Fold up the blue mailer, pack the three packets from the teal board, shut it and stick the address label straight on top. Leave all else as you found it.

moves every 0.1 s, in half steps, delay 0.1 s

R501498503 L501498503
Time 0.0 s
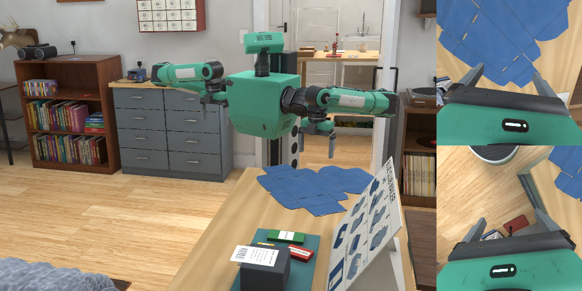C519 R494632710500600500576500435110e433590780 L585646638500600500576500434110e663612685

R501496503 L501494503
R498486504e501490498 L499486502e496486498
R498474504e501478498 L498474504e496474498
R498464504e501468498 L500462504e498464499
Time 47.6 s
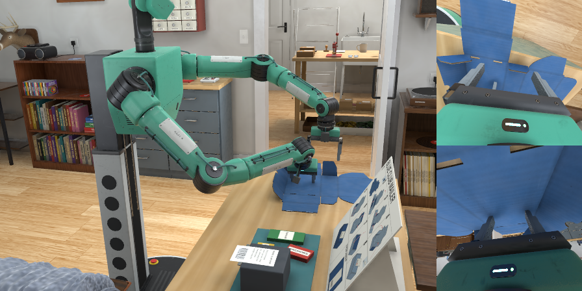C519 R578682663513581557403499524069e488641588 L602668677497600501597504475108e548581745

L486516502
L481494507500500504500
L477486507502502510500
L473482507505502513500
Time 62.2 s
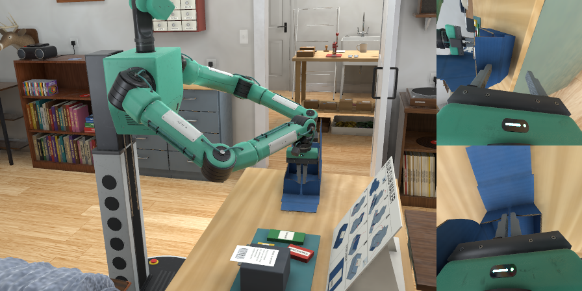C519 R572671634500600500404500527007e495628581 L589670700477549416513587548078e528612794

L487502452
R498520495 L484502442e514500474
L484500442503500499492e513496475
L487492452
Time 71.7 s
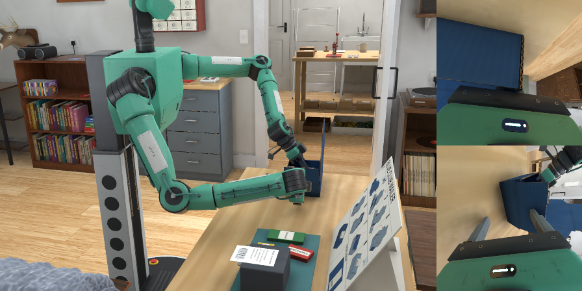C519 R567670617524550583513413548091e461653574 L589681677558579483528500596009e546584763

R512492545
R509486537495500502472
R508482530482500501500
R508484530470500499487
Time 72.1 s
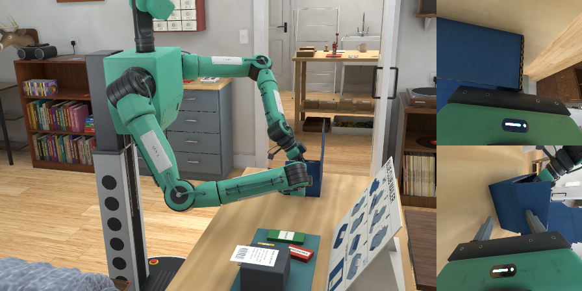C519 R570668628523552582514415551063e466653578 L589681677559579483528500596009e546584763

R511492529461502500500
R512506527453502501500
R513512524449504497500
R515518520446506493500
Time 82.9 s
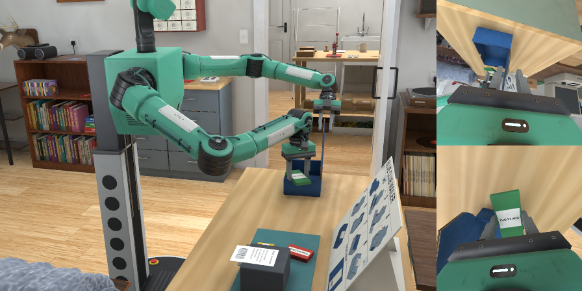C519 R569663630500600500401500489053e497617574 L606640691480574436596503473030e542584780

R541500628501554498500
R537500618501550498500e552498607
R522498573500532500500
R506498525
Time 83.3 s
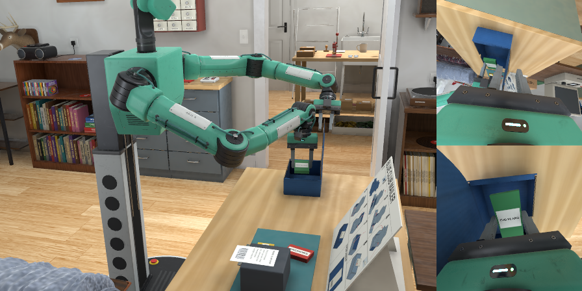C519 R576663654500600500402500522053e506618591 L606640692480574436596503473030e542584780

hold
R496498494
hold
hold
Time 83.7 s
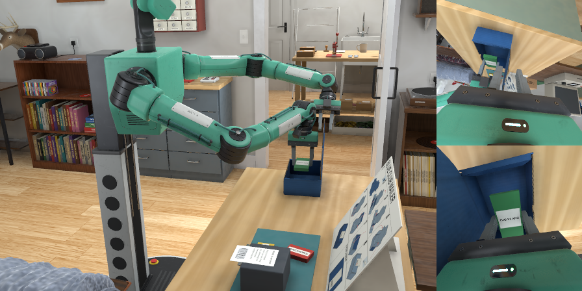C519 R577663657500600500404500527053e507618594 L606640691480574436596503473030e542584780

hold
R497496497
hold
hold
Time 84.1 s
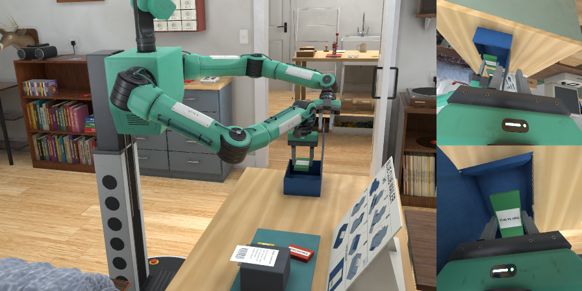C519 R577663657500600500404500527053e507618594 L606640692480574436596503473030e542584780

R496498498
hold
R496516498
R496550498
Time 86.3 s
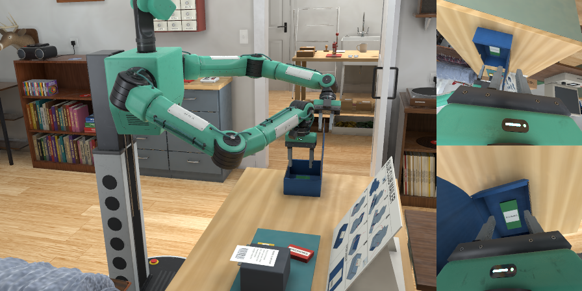C519 R571660640501600500407501537065e498619577 L606640692480574436596503473030e542584780

R453496377501522503500
R454496378499524502500
R459496378499534502500
R463500378500544500500
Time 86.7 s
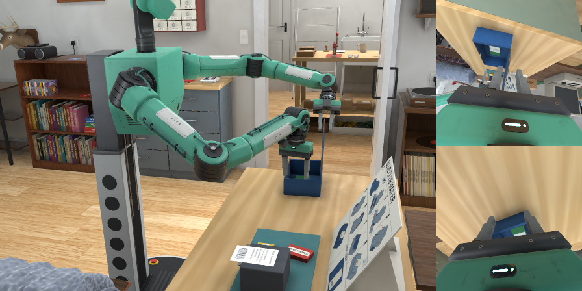C519 R562660614500600500415500552065e483620559 L606640691480574436596503473030e542584780

R473500380500556500500
R479502383500562500500
R480500385500566500500e454488461
R480500385499566502500
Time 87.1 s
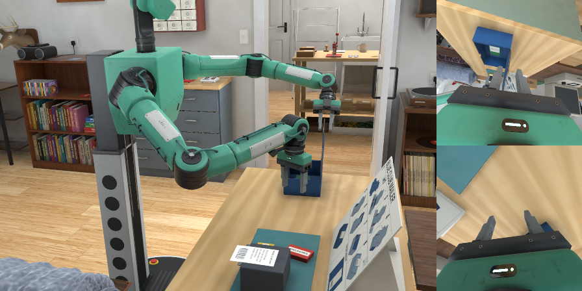C519 R557660589500600500443500582065e470619549 L606640691480574436596503473030e542584780

R480500383500566500500
R481502386500564500500
R481500386500566500500
R481500386500566500500
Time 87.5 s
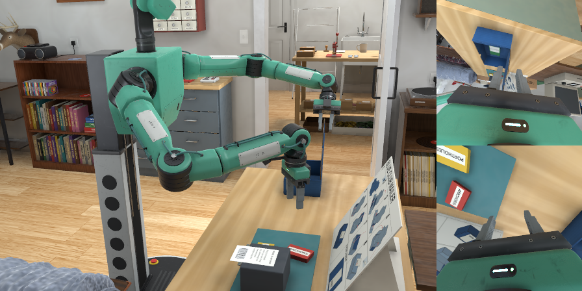C519 R554661564500600501489499599065e461616542 L606640691480574436596503473030e542584780

R479500387498566499500
R480504390498564499500
R483520402498564499500
R487534422500560500500
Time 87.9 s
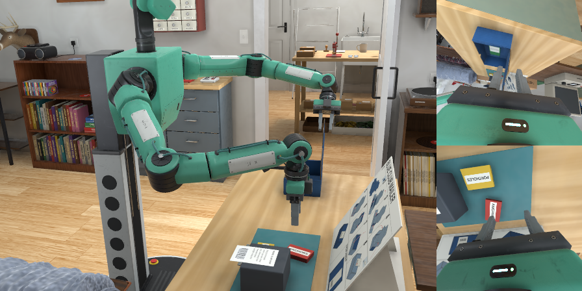C519 R550662540500600500537500593065e456615539 L606640691480574436596503473030e542584780

R491526456500538500500
R497508488
hold
hold
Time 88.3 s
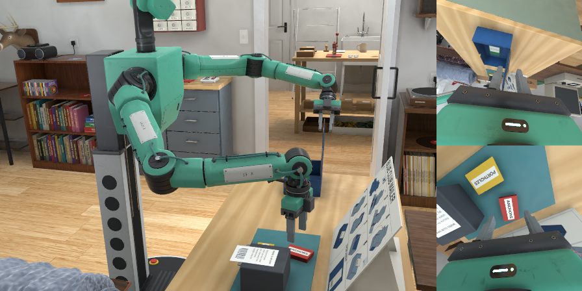C519 R549667532500600501557500582065e455616540 L606640691480574436596503473030e542584780

hold
hold
R498498504
hold
hold
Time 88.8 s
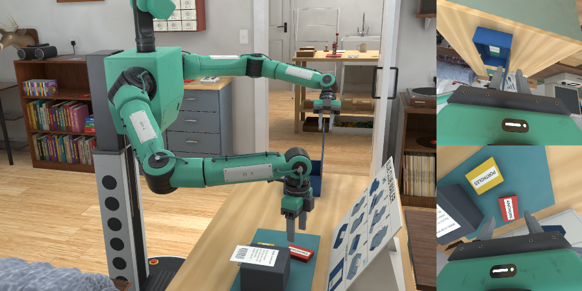C519 R549667532500600500557500582065e455616540 L606640691480574436596503473030e542584780

hold
R501524498500502500500
R502550495500504500500
R502556496e512516512
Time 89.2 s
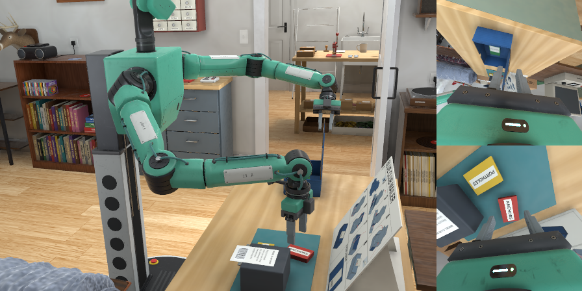C519 R550671532500600500557500582065e456617540 L606640691480574436596503473030e542584780

R501544498e509510509
R500536500
R499532502
R497518501
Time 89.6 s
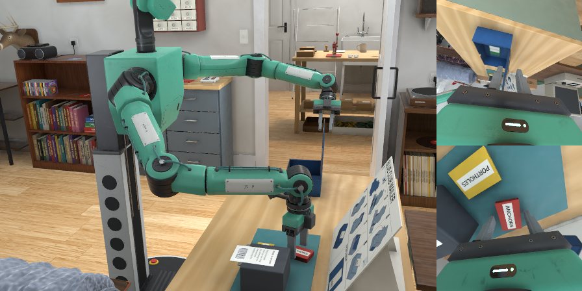C519 R550681531500600500558500581065e457620542 L606640691480574436596503473030e542584780

hold
hold
R498498504498500499467
hold
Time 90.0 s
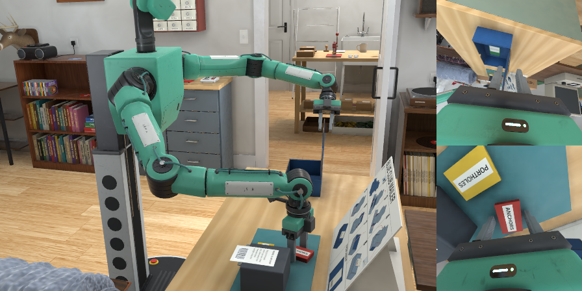C519 R550682531500600500558500581065e457621542 L606640691480574436596503473030e542584780

R497498501500500500500
hold
hold
hold
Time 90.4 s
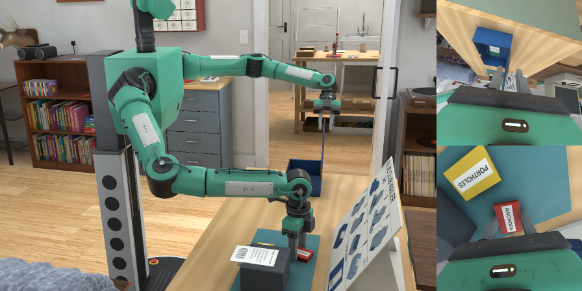C519 R550682531500600500558500581048e456621542 L606640691480574436596503473030e542584780

R499462502
R499424506
R501400522500496500500
R503402546500494500500
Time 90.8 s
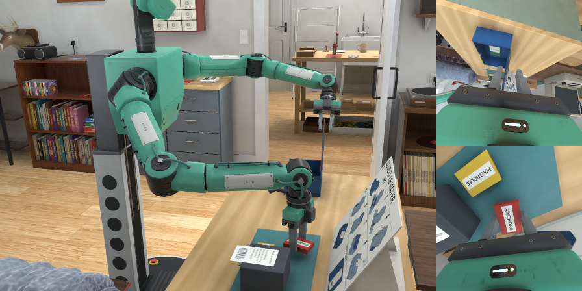C519 R550670533500600500557500582048e456617540 L606640691480574436596503473030e542584780

R508432583500490500500
R514468614500488500500
R517492631501486503500e537518525
R517496631502486501500e542518528
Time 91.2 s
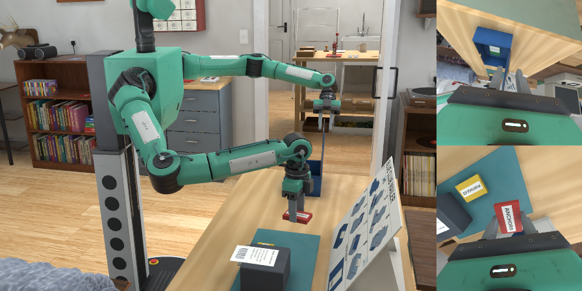C519 R553661554500600499550500586048e460618542 L606640691480574436596503473030e542584780

R517496631502486501500e544520533
R516496630500486500500
R516494628500488500500
R516496628500488500500
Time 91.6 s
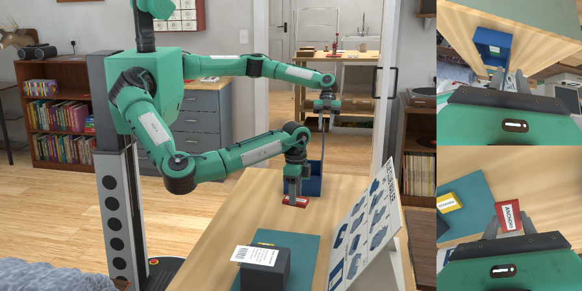C519 R556660578500600499542500591048e467621547 L606640691480574436596503473030e542584780

R517496631502486501500
R517496631502486501500e563502550
R524498625500490500500e567488550
R534500623501492498500e570492563
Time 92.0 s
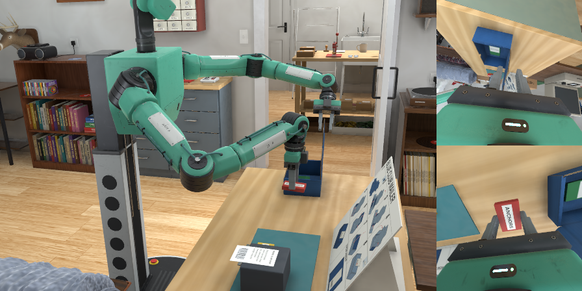C519 R561660609500600499533501594048e482623561 L606640691480574436596503473030e542584780

R541504622503494499500
R545506619
R547506618500496500500
R547508618500494500500
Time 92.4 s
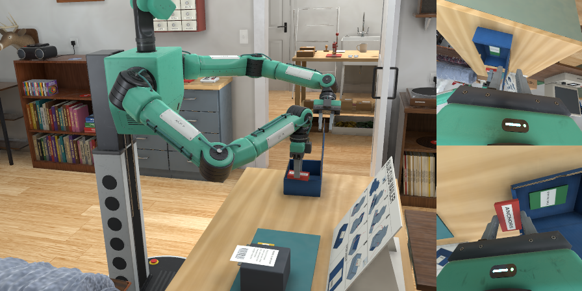C519 R569661631499600500530500595048e493624574 L606640691480574436596503473030e542584780

R549506619501496498500
R544506610501496498500
R526502569
R507498523
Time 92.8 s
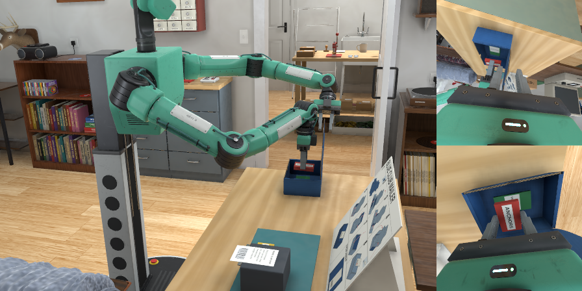C519 R578663657499600500527501596048e506622598 L606640692480574436596503473030e542584780

hold
hold
hold
hold
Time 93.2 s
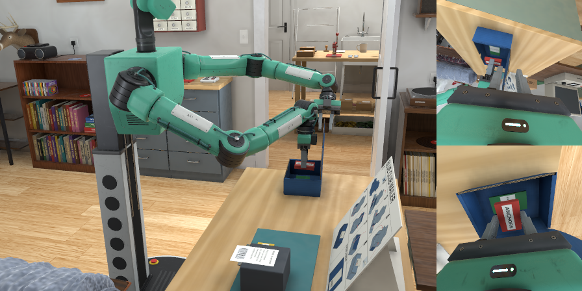C519 R578663657500600500527500596048e506622598 L606640691480574436596503473030e542584780

R499500497
hold
hold
hold
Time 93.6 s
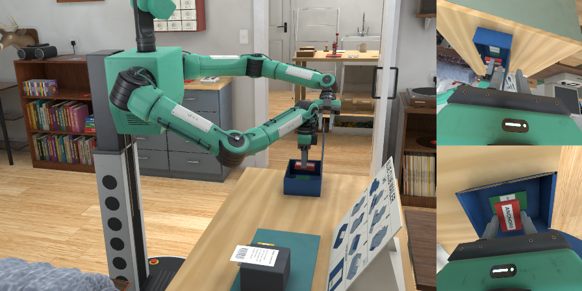C519 R579663657500600500527500596048e506622598 L606640692480574436596503473030e542584780

hold
R496528498e499504502
R497556497
R497570497
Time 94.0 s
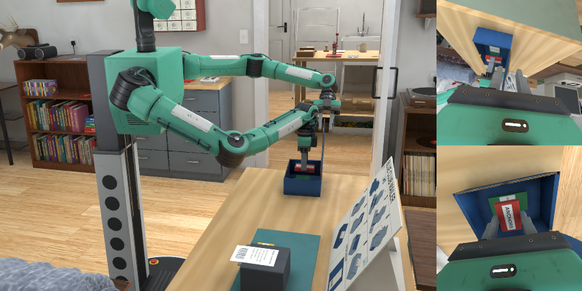C519 R578669656499600500527500596048e505624598 L606640692480574436596503473030e542584780

R498562499
R497546501
R498526499499500497510
R496516498500500500509
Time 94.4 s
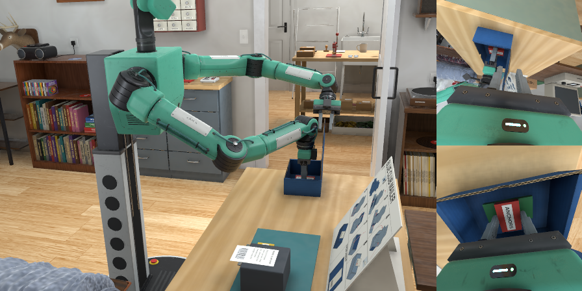C519 R578679657500600500527500596057e503627600 L606640692480574436596503473030e542584780

hold
R499498497
hold
hold
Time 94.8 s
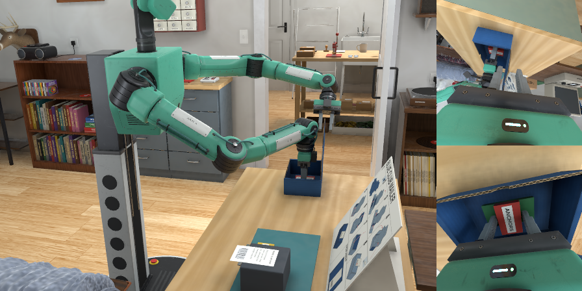C519 R579680656500600500527500596057e503628600 L606640692480574436596503473030e542584780

hold
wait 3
R496496498
hold
hold
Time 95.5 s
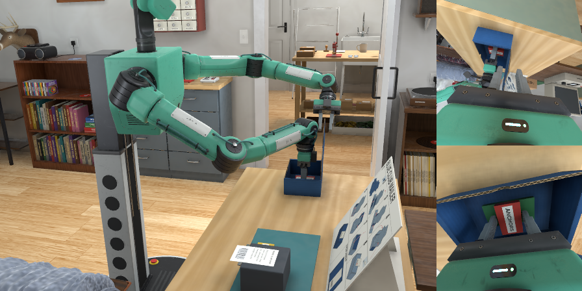C519 R578680656500600500527500596057e503628600 L606640692480574436596503473030e542584780

hold
R498454499
R496412494500498500509
R484402468501490498500
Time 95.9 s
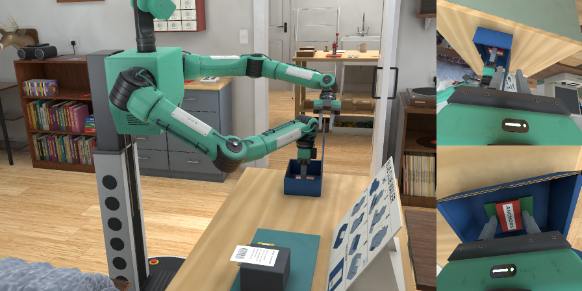C519 R579674656500600500526500596061e503627599 L606640692480574436596503473030e542584780

R466422439500480500500e490472434
R455454407500468500500e471482410
R446482387500460500500e452492399
R441500379499456502500e439498398
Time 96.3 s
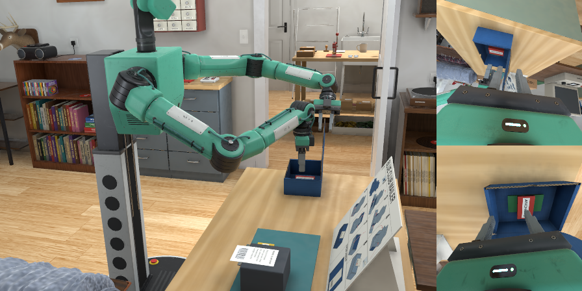C519 R572661642501600500509500600066e501622586 L606640691480574436596503473030e542584780

R441500379499456502500e435492402
R441500379499456502500e430488407
R441500379500456500500e424482411
R441500379500458500500e422478416
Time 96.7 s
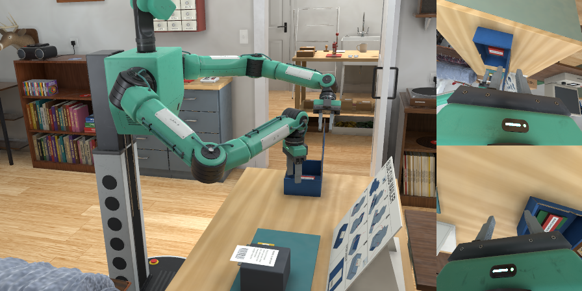C519 R559661613500600500473500596066e483619559 L606640691480574436596503473030e542584780

R441500379498458499500
R442500381497456501500
R444498382499456502500
R444498382500458500500
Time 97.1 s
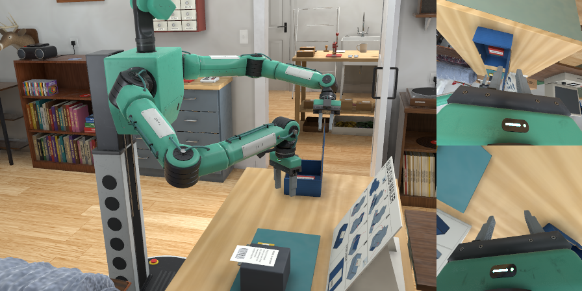C519 R548661587500600500444500583066e465614543 L606640691480574436596503473030e542584780

R442498381500458500500
R442498381499458502500
R443498384498458499500
R444500382498456499500
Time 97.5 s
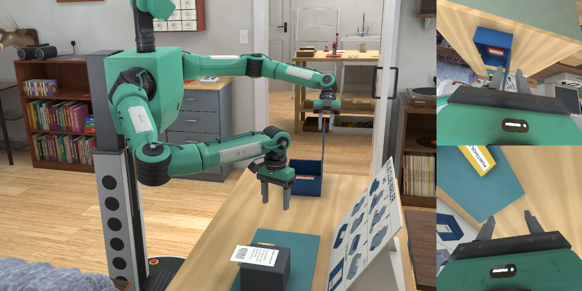C519 R536661561500600500421500562066e446606532 L606640691480574436596503473030e542584780

R443502384497456501500
R449518395499454502500
R456534412500456500500
R475526449500472500500
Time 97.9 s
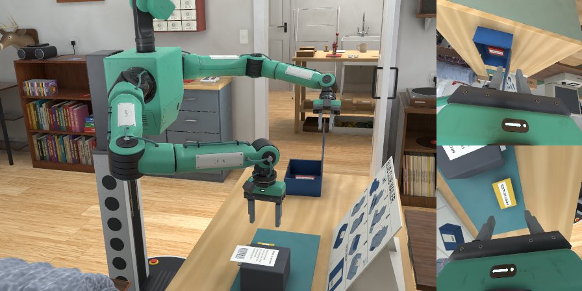C519 R526666538500600501406500533066e433600528 L606640691480574436596503473030e542584780

R490508482498488499500
Re509496500
hold
hold
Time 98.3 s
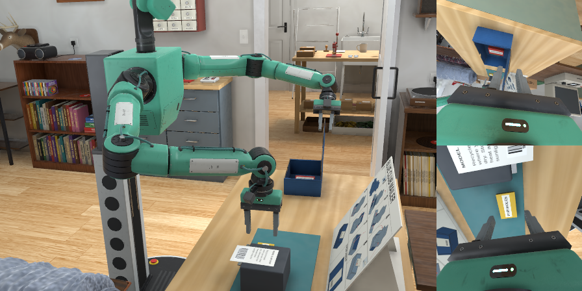C519 R525667536500600500404500528066e432599528 L606640691480574436596503473030e542584780

R500526496500504500500
R501550487500506500500
R500556489500506500500
R502544495
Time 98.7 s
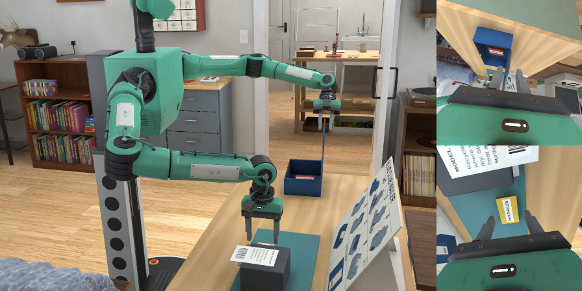C519 R526675534500600500405500531066e433602529 L606640691480574436596503473030e542584780

R500538500
R499532502
R497518501
hold
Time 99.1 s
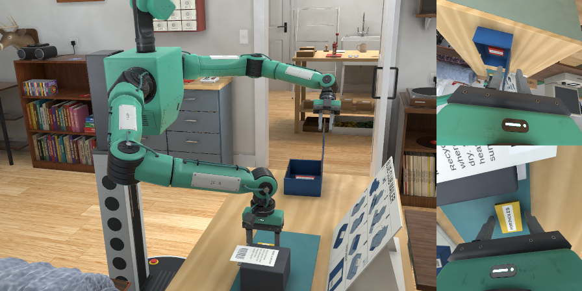C519 R526682534500600500405500532066e434604529 L606640691480574436596503473030e542584780

hold
R498496504500500500467
hold
R499498502
hold
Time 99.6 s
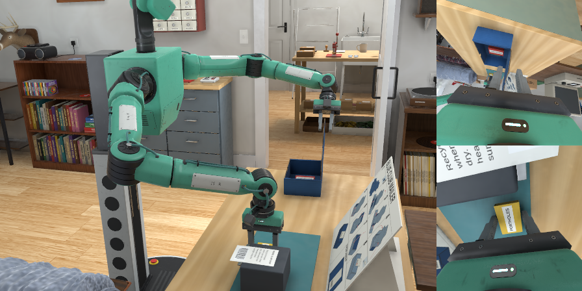C519 R526682534500600500405500532049e434605529 L606640691480574436596503473030e542584780

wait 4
R498498504
hold
R498498504
hold
hold
R498462504
R499426506
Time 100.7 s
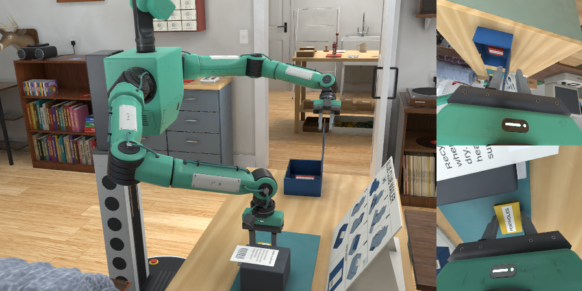C519 R526682534500600500405500531048e434604529 L606640691480574436596503473030e542584780

R507400523
R516402547
R533436583500498500500
R545478608e567522517
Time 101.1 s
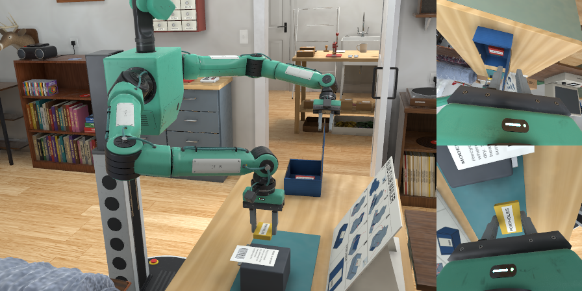C519 R528665539500600500405500532048e434600528 L606640691480574436596503473030e542584780

R552498622e579532525
R554500623500498500500e583536531
R551500624e586536537
R551498624e590532543
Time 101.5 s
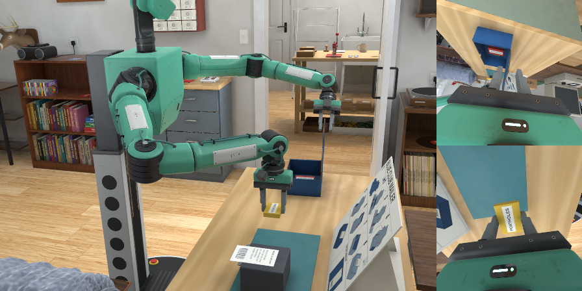C519 R538662563500600500405500530048e448606533 L606640691480574436596503473030e542584780

R549500623
R550500622500498500500
R552500622
R550500622
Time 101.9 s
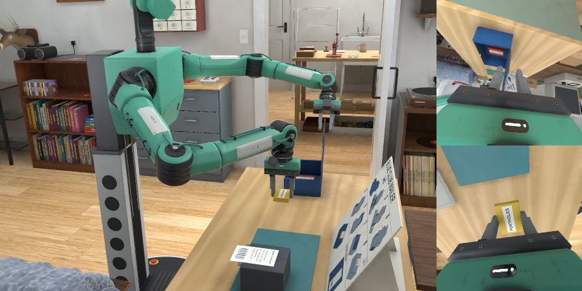C519 R550662592500600499404500529048e471614547 L606640691480574436596503473030e542584780

R550500622503498499500
R550498622
R550500622
R552500622
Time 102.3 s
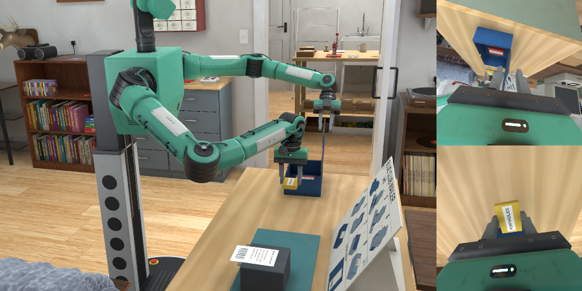C519 R561663618500600500404500528048e488618563 L606640691480574436596503473030e542584780

R550500622e578496595
R550498622501498498500
R551498620
R546500611
